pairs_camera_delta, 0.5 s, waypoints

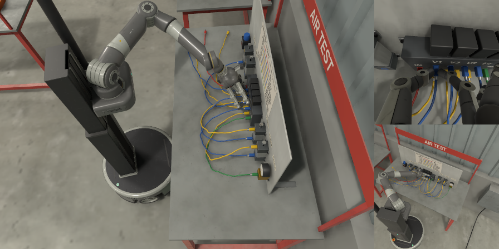R 311 -197 1529, 71 43 56, -6 83 -56, 6, tips 0 -17 175, 30 127 155, 0 12 177, -30 122 159. Base. Camera 1368, -8 -49 -87

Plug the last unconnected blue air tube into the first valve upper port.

position x=+1 y=+0 z=+0 rotation rx=+0.0 ry=-0.1 rz=+0.0 grip=+5 thumb thumb_x=+0 thumb_y=-3 thumb_z=+0 middle middle_x=+0 middle_y=+3 middle_z=+0 ring ring_x=+0 ring_y=+1 ring_z=+0 | base forward=+0 left=+0 turn_left=+0.0
